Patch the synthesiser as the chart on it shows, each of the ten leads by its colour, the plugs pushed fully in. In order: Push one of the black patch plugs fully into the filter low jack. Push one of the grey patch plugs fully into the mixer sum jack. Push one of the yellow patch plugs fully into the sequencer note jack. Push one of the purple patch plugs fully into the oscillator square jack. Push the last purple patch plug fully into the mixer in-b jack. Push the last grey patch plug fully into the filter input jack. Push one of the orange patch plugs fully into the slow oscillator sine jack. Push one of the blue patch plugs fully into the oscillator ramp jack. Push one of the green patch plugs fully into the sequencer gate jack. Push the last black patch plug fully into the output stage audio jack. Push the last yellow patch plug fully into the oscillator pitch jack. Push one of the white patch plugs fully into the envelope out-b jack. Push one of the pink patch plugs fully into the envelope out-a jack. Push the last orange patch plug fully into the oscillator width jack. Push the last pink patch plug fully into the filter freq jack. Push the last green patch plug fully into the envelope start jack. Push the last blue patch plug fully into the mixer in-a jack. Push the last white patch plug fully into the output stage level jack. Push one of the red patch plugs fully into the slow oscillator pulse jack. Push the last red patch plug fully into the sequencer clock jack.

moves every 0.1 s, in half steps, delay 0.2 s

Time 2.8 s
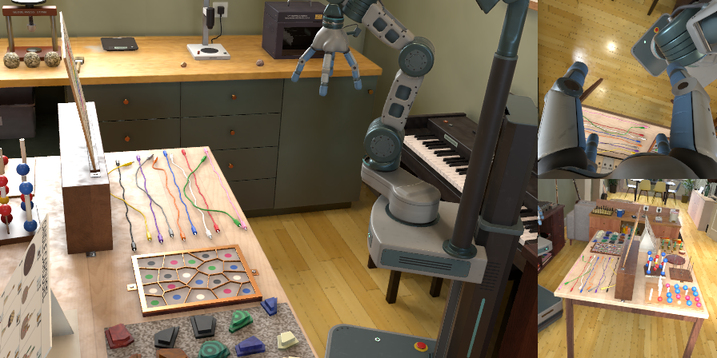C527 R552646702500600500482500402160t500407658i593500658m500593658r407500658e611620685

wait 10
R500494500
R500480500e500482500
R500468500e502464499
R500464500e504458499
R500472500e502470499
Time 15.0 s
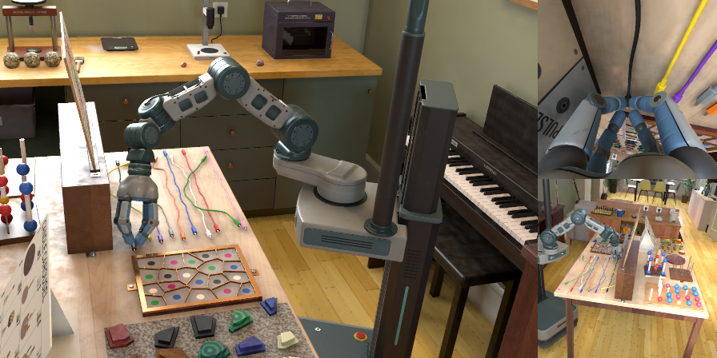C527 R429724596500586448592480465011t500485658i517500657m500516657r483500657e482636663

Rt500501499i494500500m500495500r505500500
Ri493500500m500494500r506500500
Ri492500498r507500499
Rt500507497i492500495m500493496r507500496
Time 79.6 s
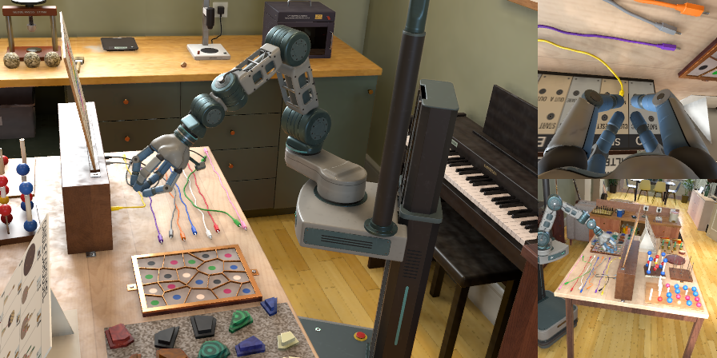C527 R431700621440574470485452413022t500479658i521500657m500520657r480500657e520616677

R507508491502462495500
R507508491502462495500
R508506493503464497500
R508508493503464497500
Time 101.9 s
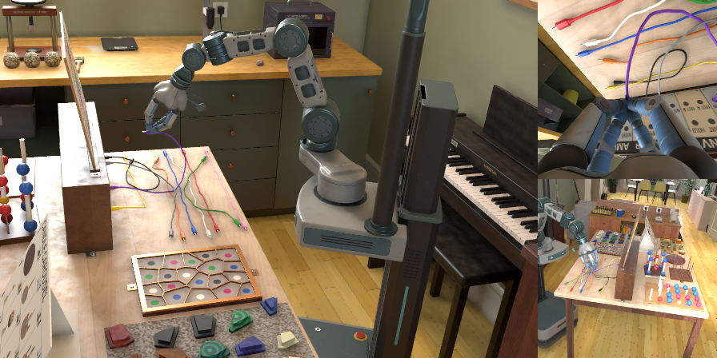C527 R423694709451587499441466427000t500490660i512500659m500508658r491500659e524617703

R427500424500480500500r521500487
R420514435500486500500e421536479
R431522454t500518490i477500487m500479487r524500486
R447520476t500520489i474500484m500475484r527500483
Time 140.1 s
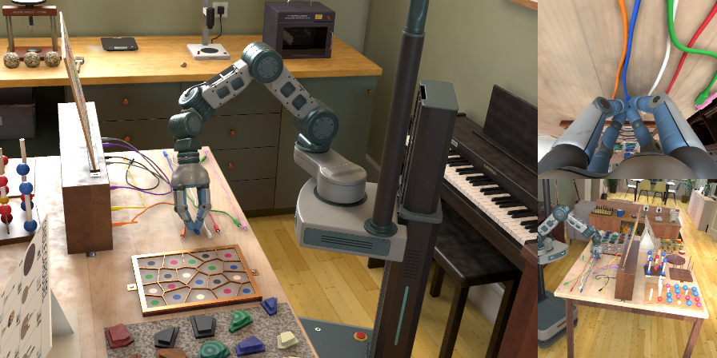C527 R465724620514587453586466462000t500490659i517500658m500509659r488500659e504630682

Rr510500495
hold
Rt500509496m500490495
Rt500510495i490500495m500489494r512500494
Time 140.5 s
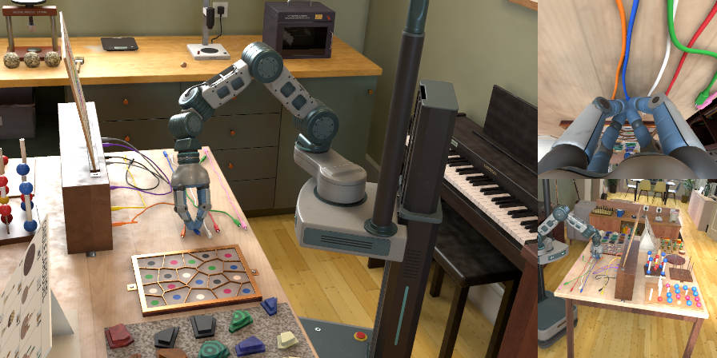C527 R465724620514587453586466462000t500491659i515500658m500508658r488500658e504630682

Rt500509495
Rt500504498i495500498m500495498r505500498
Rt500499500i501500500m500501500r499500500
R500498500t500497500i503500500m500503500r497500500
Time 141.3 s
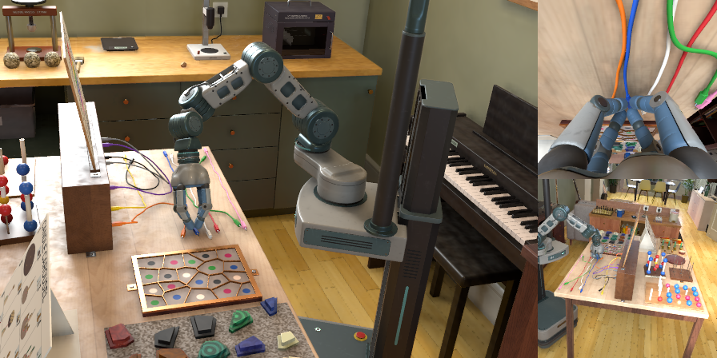C527 R465724620514587453586466462006t500487659i519500658m500512659r485500659e504630682

Ri494500500
R500500500500494500500
R501500497500488500500
R499500498500490500500
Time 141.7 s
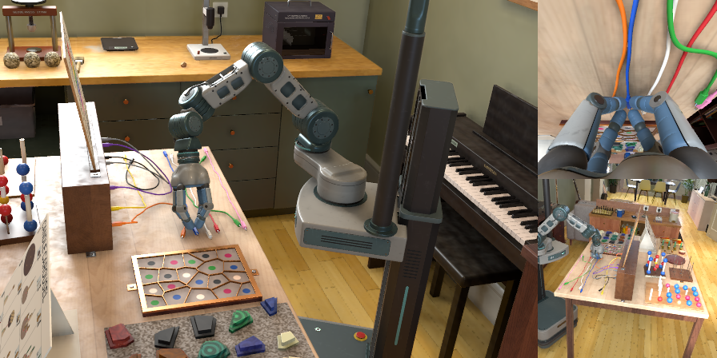C527 R465724620514587454586466463011t500485658i517500658m500515657r485500658e504630682

R500500500
hold
hold
hold
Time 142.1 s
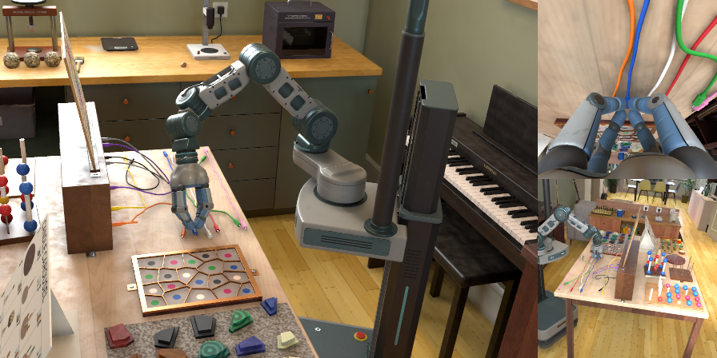C527 R465724619517587454588466467010t500485658i515500658m500514657r485500658e502631681

Rt500506500i495500500m500495500r506500500
hold
Rt500506500i495500500m500495500r506500500
Rt500501499i499500499m500494500r507500499
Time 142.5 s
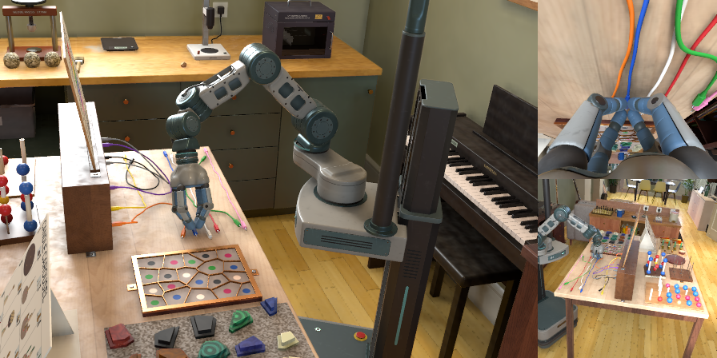C527 R465724619517587454588466467006t500487658i513500658m500513658r487500658e503631681

Rt500506497i493500496m500494497r507500496
Rt500512493i484500491m500485491r516500490
Rt500518490i476500485m500477484r524500484
Rt500519489i474500484m500476484r525500483
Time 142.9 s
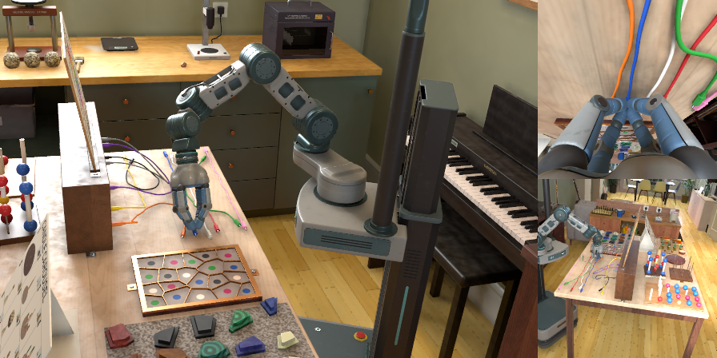C527 R465724619517587454588466467003t500488659i512500658m500511659r489500659e503631681

Rt500516491i478500487m500480488r521500487
Rt500511494i485500492m500488493r514500492
Rt500510495i487500493m500490494r512500493
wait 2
Rt500511494i485500492m500487492r514500492
Rt500513493i482500490m500484491r517500490
R500498500
Rm500484491
R500498500
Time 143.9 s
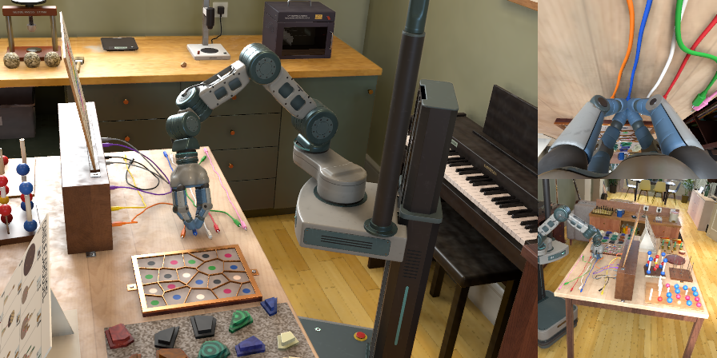C527 R465724619517587454588466467002t500489658i512500658m500510657r490500658e503631681

R500496500
R500490500
R500480500
R498464501500506500500
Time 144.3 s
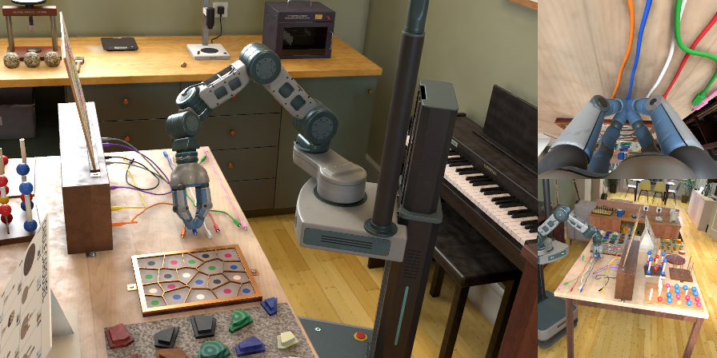C527 R465724619517587454588466467002t500489658i512500658m500509657r490500658e503630681

R494452502500514500500
R491450505500526500500
R487454506500534500500
R487462506499538498500t500515492i480500488m500482489r519500488
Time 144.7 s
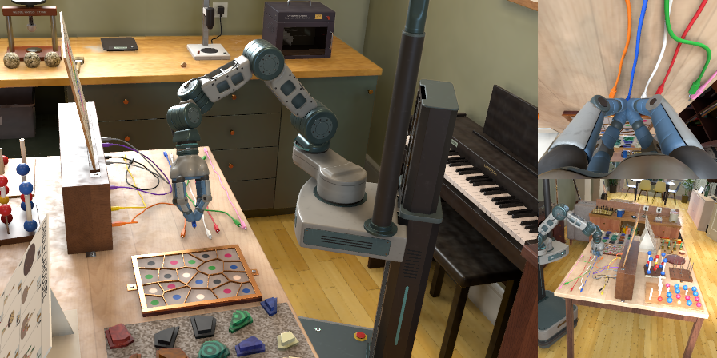C527 R464717619514587454587466463002t500489658i512500658m500509657r490500658e506627683

R486468507499538498500t500517490i477500486m500479487r522500486
R481474511500538500500t500519489i473500483m500476484r525500483
R477476512500538500500t500521487i470500480m500473481r528500480
R473482514500538500500t500519488i474500483m500476484r525500483
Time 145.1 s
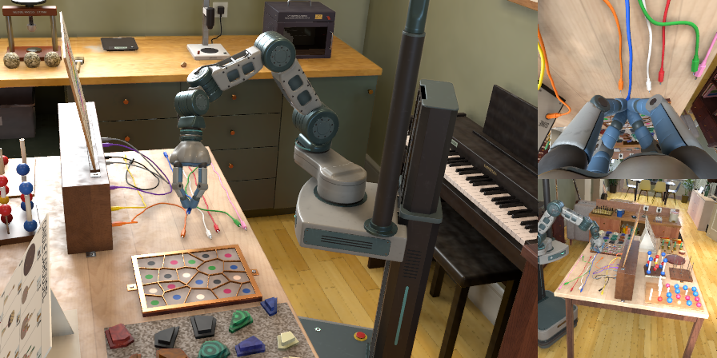C527 R461708621502587451573465442001t500489658i512500658m500509657r490500658e513622686

R470486517500538500500t500520487i471500480m500473481r528500480
R467490520500538500500t500521487i470500479m500472480r529500479
R463492521501538502500t500522486i469500478m500471479r530500478
R459496523503538501500
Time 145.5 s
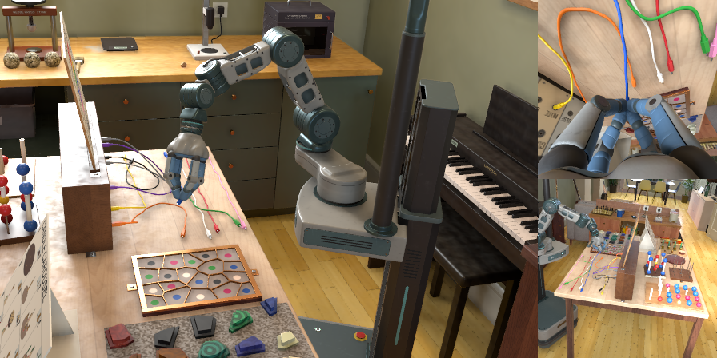C527 R455704624489587452554465423000t500490658i511500657m500509657r491500657e518620687

R457498523502538499500t500523485i467500476m500469477r532500476
R454500525500538500500t500524484i466500474m500468475r534500474
R452502527500538500500
R453504529500538500500e495508498
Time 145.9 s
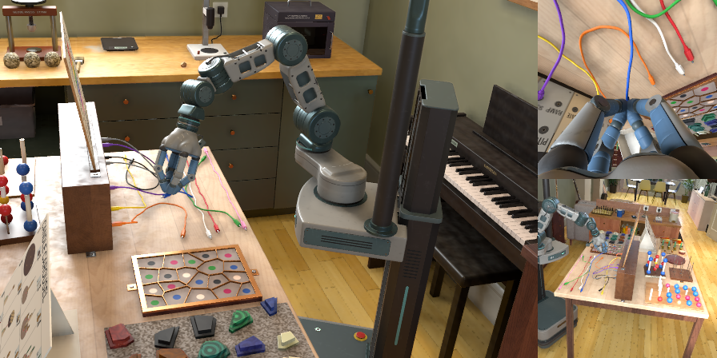C527 R446703629476588458531466411000t500490658i511500657m500509657r491500657e520619688

R450504528501538502500e492510494
R450506526501538502500e486512490
R447508523500538500500e478512486
R437514520500536500500e466516482
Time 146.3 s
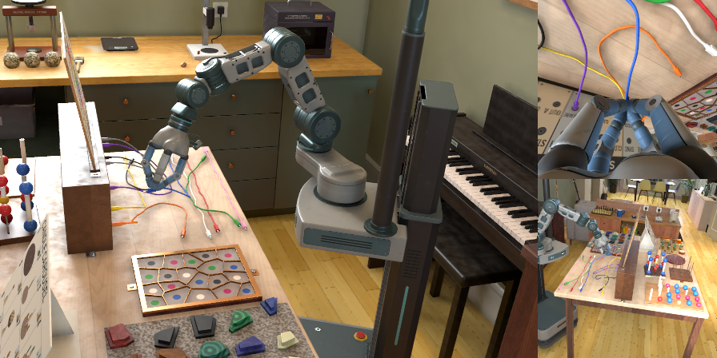C527 R436704635465587466505465406000t500490658i511500657m500509657r491500657e518620687

R429520514501532502500
R435524502501520502500
R446524491
R465514491
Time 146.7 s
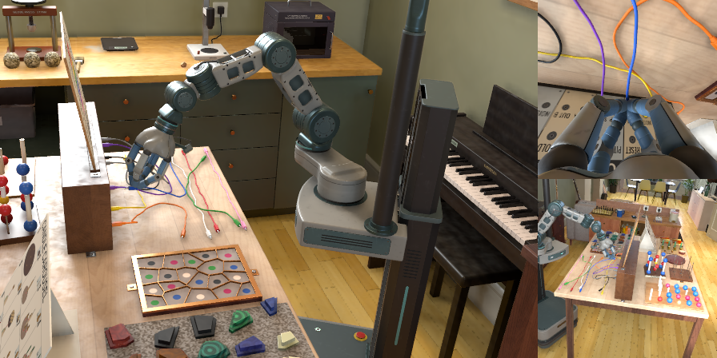C527 R422707640458587476480465408000t500490658i511500657m500508657r491500657e511623683

R479504495
hold
hold
R499500498
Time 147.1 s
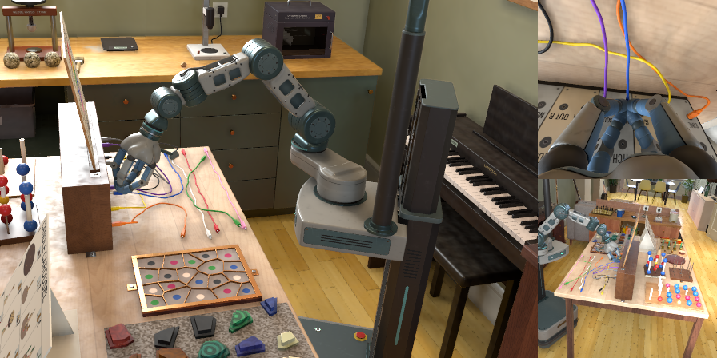C527 R414710638457587478477466409000t500490658i511500657m500508657r491500657e504627680

hold
hold
hold
R500498500499502503500
R497498499496504508500
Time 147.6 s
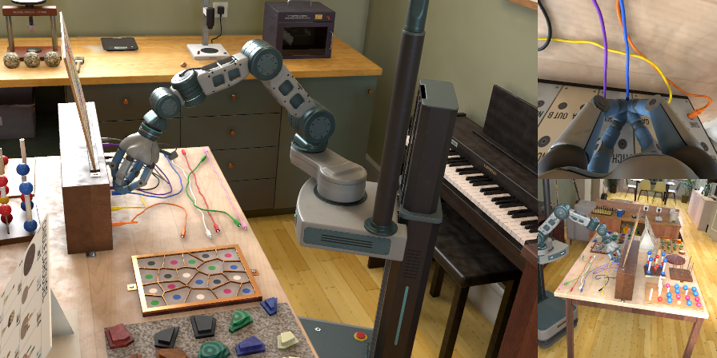C527 R413710638457587478477466409000t500490658i511500657m500508657r491500657e503627680

R493500498
R491500499
R488500496
R485498495
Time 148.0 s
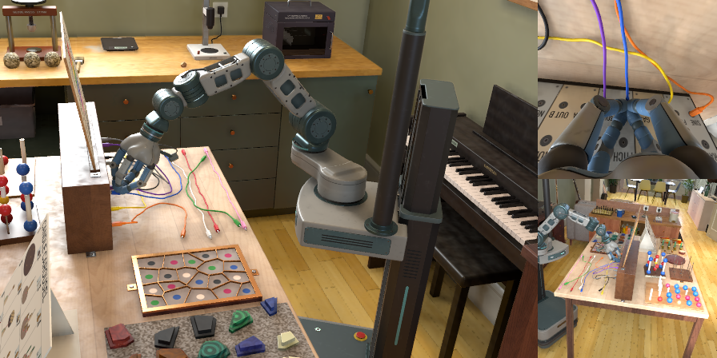C527 R413710638454586477477463410000t500490658i511500657m500508657r491500657e504627680

hold
hold
Ri468500476
Ri467500475
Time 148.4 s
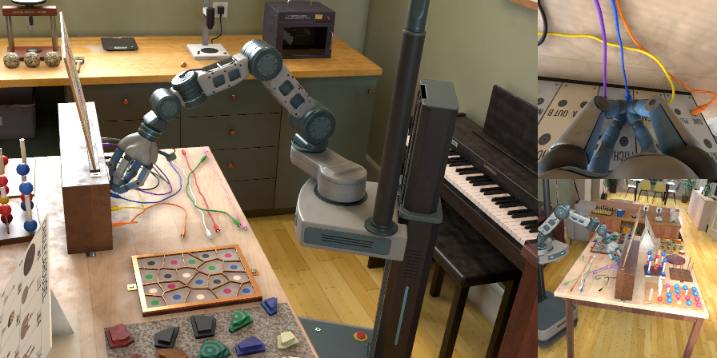C527 R411709637453585477477463410000t500491657i509500657m500509657r491500657e503628679

hold
Ri467500475
R503500501t500520487i470500479m500472479r530500478
R506502500498498501500t500508494i485500490m500487490r515500489
R512506498497498503500t500493499i504500498m500505499r496500498
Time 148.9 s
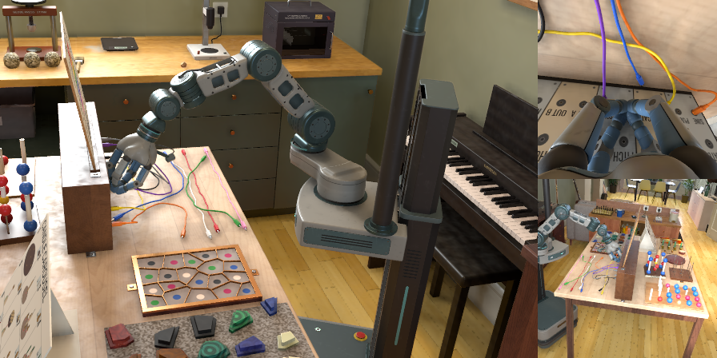C527 R411710637453585477477463410000t500491657i510500657m500508657r491500657e503628679

R514510497498496505500t500488500i512500500m500513501r488500500
R514512493496496508500r489500501
R511516488495494510500t500494501
R504532486494494508500i503500501
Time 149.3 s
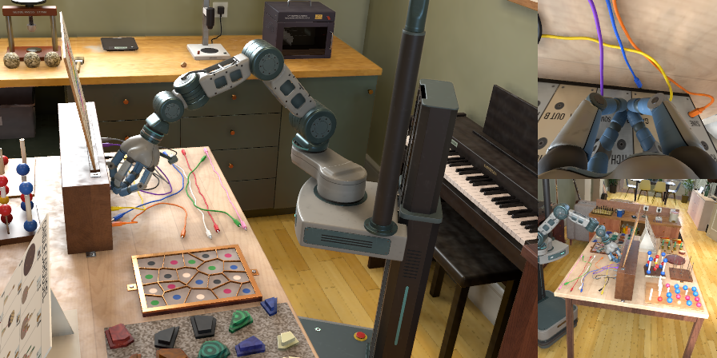C527 R413711637452584475479462410010t500485656i514500656m500514656r486500656e504627680

R495556487496496506500m500501500
R491560493499498504500i499500500m500499500r501500500
R495540498i499500500r501500500
R500518500
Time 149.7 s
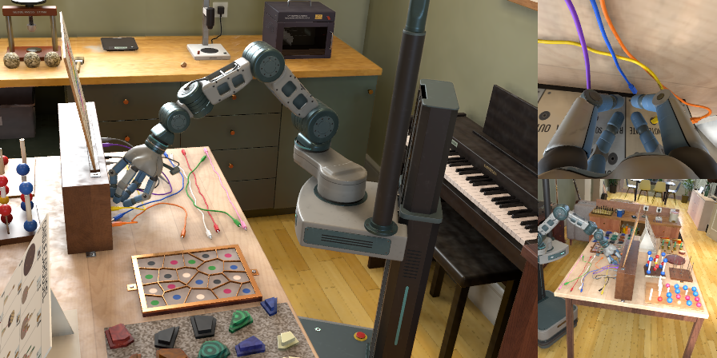C527 R413718634448580471485458411024t500479657i522500657m500522658r479500657e504630680

R500510500
Rt500500501
R500504500
hold
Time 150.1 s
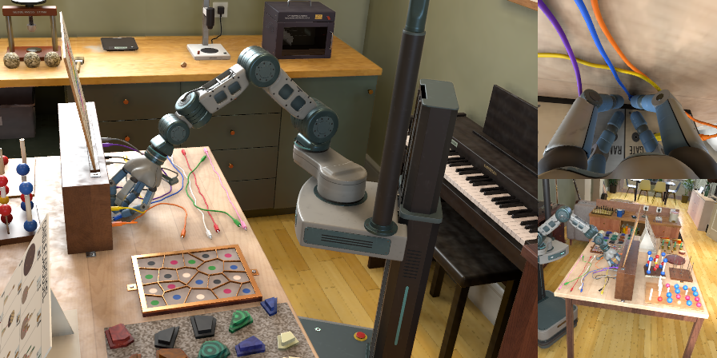C527 R413724634447580471486458410023t500479657i520500657m500521657r479500657e502632678

Ri501500501
Rt500501500i502500501
Rt500506500i502500501m500495500r505500500
Ri501500500
Rt500506499m500495500r505500500
Rt500507499m500495500r505500500
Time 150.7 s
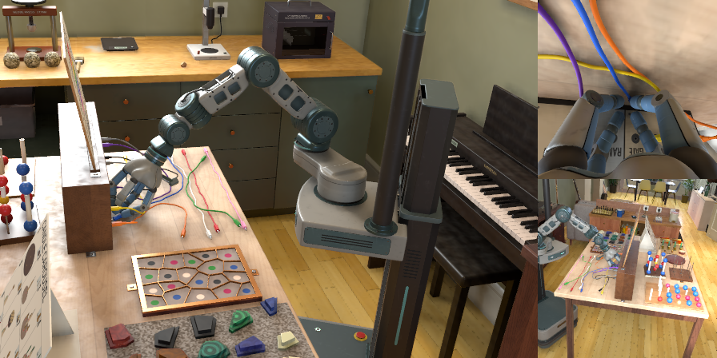C527 R413724634447580471486458411020t500481658i519500657m500520658r480500657e501632678

Rm500495500r505500500
Rt500505500m500495500r505500500
Rt500505500m500495500r505500500
Rt500505500m500494500r506500500
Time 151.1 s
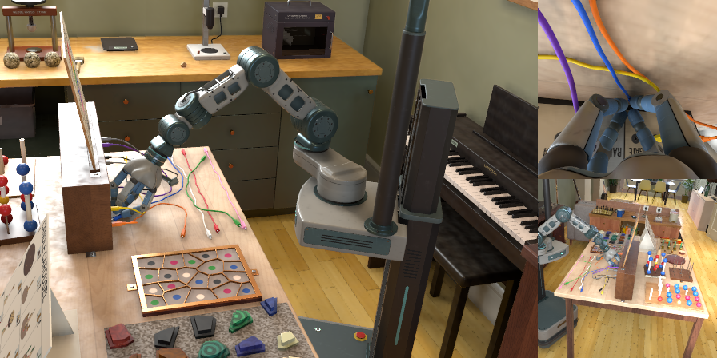C527 R413724634447580471486458411005t500489657i519500657m500513658r487500658e501632678

Rt500506499m500494499r507500499
Rt500508499m500493499r509500498
Rm500492499r510500498
Rt500506497i498500500m500493497r510500496
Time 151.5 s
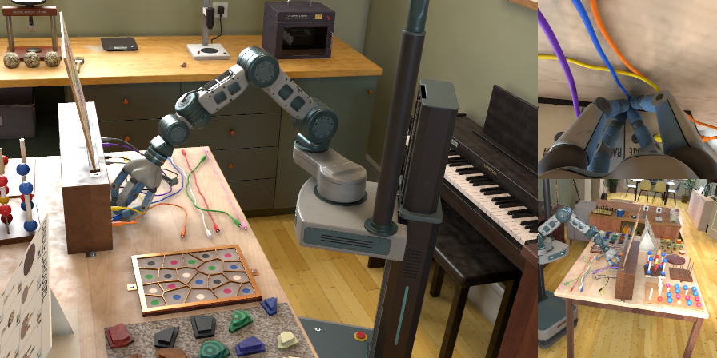C527 R413724634447580471486458411000t500491659i519500657m500510659r488500660e501632678

Rt500511494i492500498m500487493r516500492
Ri491500497m500486492r517500491
hold
R500498500i496500498m500488494r516500492
